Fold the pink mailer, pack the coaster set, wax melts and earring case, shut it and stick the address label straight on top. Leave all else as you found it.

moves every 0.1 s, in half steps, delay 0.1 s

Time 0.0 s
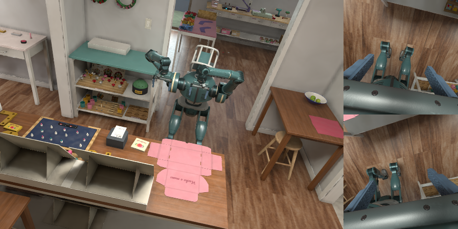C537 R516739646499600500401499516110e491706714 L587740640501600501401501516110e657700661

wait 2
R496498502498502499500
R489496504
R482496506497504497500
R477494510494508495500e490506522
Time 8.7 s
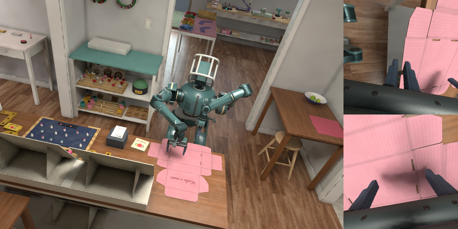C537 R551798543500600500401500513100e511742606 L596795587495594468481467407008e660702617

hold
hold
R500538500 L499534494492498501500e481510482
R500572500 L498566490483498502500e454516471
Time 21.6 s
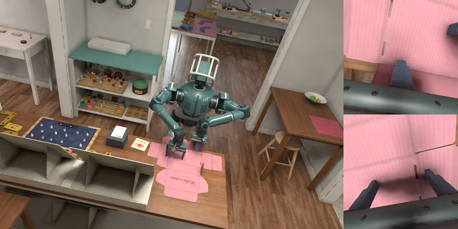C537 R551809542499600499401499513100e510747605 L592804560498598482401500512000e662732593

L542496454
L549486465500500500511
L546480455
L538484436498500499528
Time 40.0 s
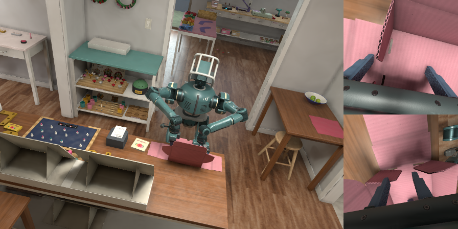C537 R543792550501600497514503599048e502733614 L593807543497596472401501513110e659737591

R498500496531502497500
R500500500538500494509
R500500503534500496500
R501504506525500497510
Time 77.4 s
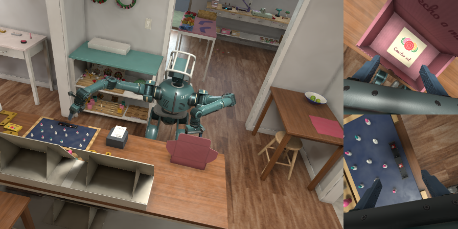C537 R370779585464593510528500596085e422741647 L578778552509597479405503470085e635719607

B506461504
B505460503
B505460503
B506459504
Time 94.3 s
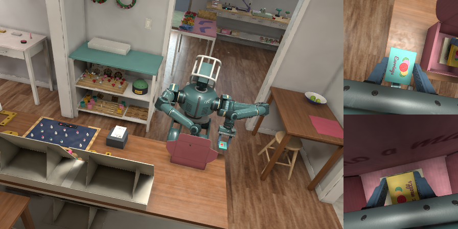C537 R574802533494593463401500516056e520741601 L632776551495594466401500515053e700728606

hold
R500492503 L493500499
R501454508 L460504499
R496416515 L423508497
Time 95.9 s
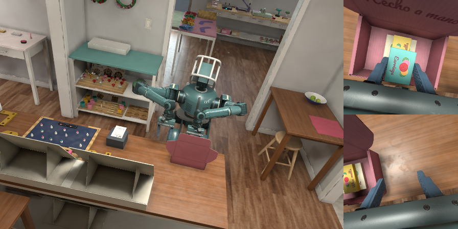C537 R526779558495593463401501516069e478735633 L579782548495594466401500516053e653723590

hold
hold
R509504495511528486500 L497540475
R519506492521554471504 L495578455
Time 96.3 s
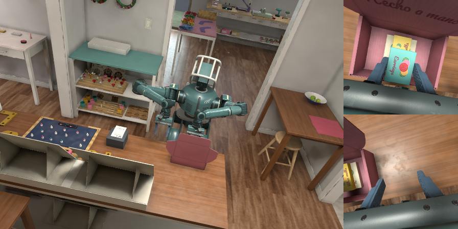C537 R524778560495593463401501516069e477735635 L579782548494594466401500517053e653723590

R526508490526564464500 L496586461
R525506492527564463505 L495562483500500500516
R526504493527564463500 L498532496
R527506488527564463500e515504478 L500504500
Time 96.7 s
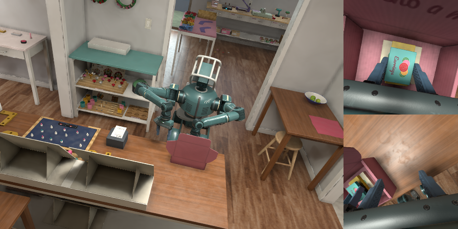C537 R528779558505598481420516557075e482735629 L578797541495594466401500516053e650731585

R527504488526564464500e511504483 L504456508502498501500
R527502488526564464503e506510487 L510420513505494504494
R528502487524564463500e502512491 L529428505519480515500
R528502484524564463500 L549456493536466526489
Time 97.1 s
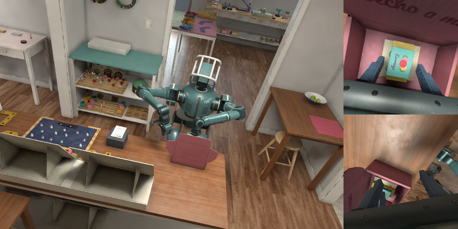C537 R534780556525596493461517590078e484736624 L579789543494594467401499514068e652728587

R528502484527564463500 L564476484548456533500
R525500484525560466500 L565482483552454534493
R515500491515538478500 L565484483551452536500e564534497
R505500497506514492503 L565482480551452536494e561534500
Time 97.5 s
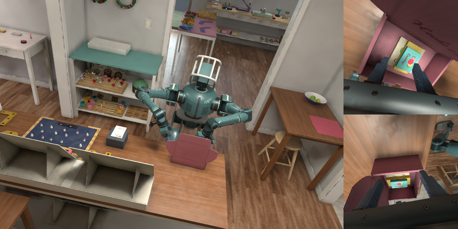C537 R540781552547588493510503599078e483740624 L591782541478597494404477481050e665733586

L566480479552452537500e557536502
L563478479552452537493e554542503
L563478479551452536500e552540506
L563476476551452536494
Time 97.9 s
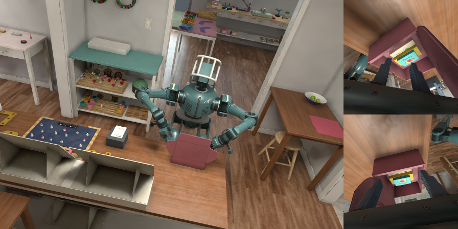C537 R541781552549587492516499599081e483740624 L605778537450585516427469439037e678741586

L565476473551452536500
L564476472551452536493
L565474470552452537500
L561476472549456534500
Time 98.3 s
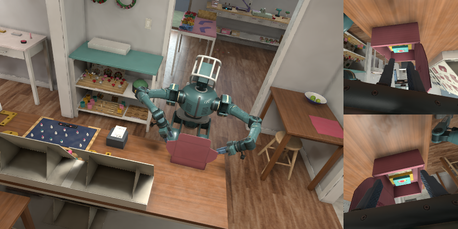C537 R541781552549587492516500599081e483740624 L618773531423560521462483409024e689749589

L538484482529472521500
L513494493509490508500
hold
hold
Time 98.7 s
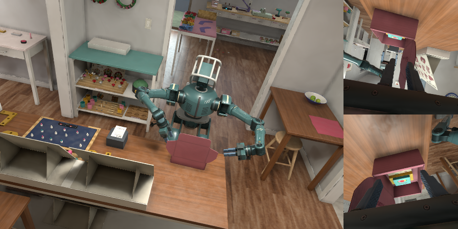C537 R541781552549587492516500599081e483740624 L627769527411542514484500401024e695754592

hold
hold
R522534498 L481506467500480500500
R542566493500502500500 L464514433500460500500
R533572493 L464524423500452500500e498500499
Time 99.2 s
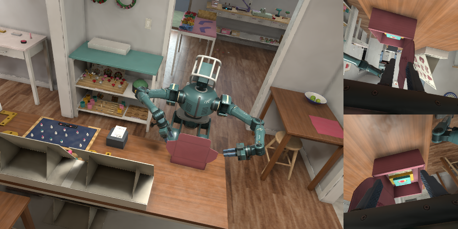C537 R542783552549587492516500599081e483741623 L626769525410542509490500401024e694754592

R512552497 L469526429499452502500e503498503
R500528500498500499500 L454522455499462502500
L440518482500478500506
L457510509500494500500
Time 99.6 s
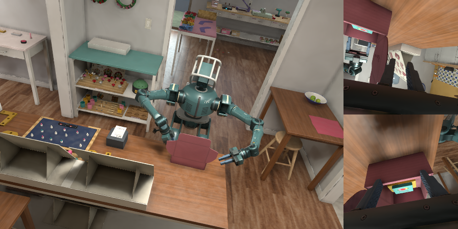C537 R547793551550586491517500599081e484745621 L617774511411542481521500402024e694754591

L489504530500508500510
L501502537500522500500
L493502538500532500507
L478500537500538500500
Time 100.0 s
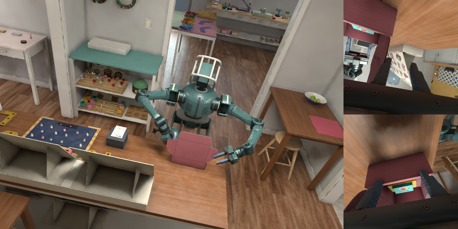C537 R547793551551586492517500599081e483745621 L612776516411542485517500401039e694754591

L466498537500538500500
L454498535501536498500
L447502531501530498500
L446502523500518500500
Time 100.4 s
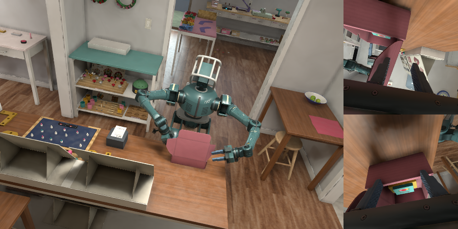C537 R546793551551586492517499599081e484745621 L607775523410542508491500400045e687756587

L448502517500506500488e479492491
L451500510
L458500502500500500479
L464502494
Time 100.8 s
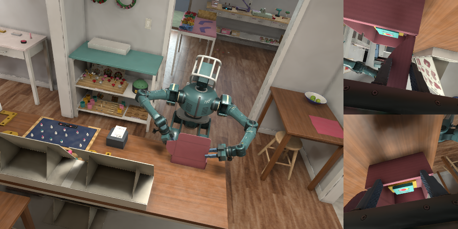C537 R546793551551586492517499599081e484745621 L597775527411543515483500401034e681755584

L466502491502500501487
L474502487
L484502487500500500494
L493502489500500500494
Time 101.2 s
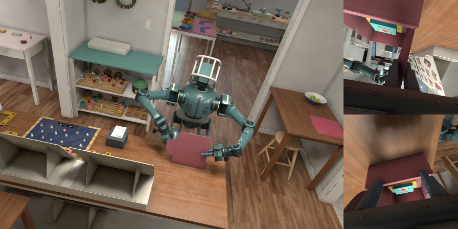C537 R546793551551586492517499599081e484745621 L591775525411542516483500402013e676755582

hold
hold
hold
hold
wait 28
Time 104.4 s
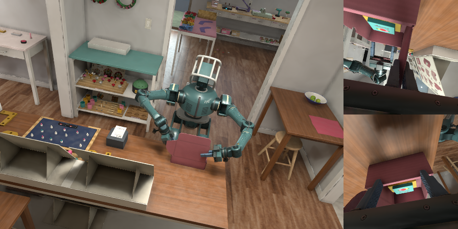C537 R546793551551586492517499598081e483745621 L591775524411542516482500402008e674755582

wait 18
R476482501499500502497
R454450499497500495482
R448434482492506478500
R453448462490510464477e479518519
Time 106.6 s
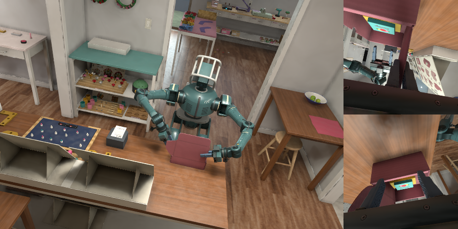C537 R540786550554584490518500598065e482744623 L590775524411542516482500402008e674756582

R456462452488512457500
R459462452488512454477
R458464451488512454500
R459468446488516457487
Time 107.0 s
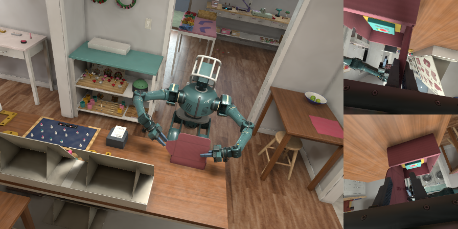C537 R531778540575562478527501596033e478750626 L590775524411542516482500402008e674756582

R464484436489530466500
R479504427492542475500
R515516433496540489500
R548518454498528496506
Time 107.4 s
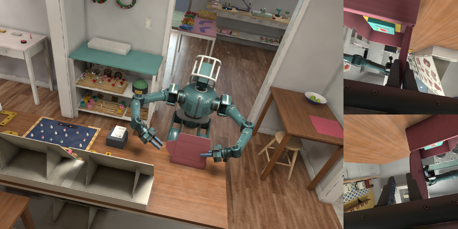C537 R525776526579543456549499587025e477757625 L590775524411542516482500402008e674756582

R545510492500510500500 L500500500
R523506526499494502510e490496512
R514500537499478502500e497498503
R522500536500466500507e512504482
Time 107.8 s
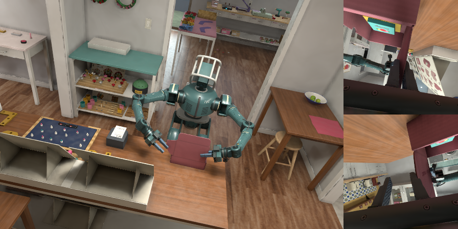C537 R532778526578542453552500586040e477758625 L590775524411542516482500402008e674755582

R533496529500462500500
R541492525500462500500
R551482520500464500500
R558474514500470500500
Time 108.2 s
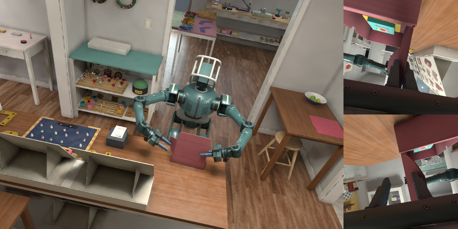C537 R539777532587543475528500596046e481758621 L590775525411542517481500402008e674755582

R559474506500482500500
R553482501501494498488
R545490495
R540496488500500500478
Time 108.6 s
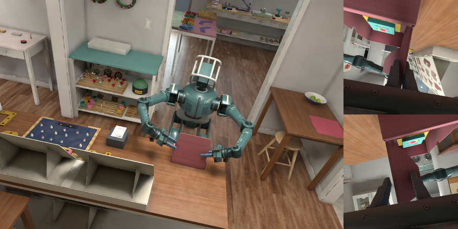C537 R550772533589542485517500599038e487757615 L591775524411542516482500402008e674756582

R534498483
R529500483500500500486
R519502482
R511502486501500498487
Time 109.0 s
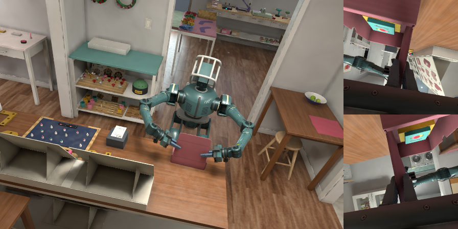C537 R555772529589542485517500599012e492756611 L591775524411542516482500402008e674755582

R506500489
hold
hold
R503500497500504500506
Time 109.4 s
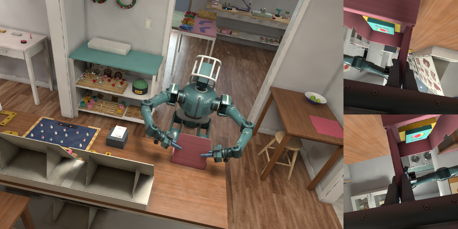C537 R556772528590542486515499599007e494756609 L591775524411542516483500402008e674755582

hold
R500502497
hold
R498502499500502500513
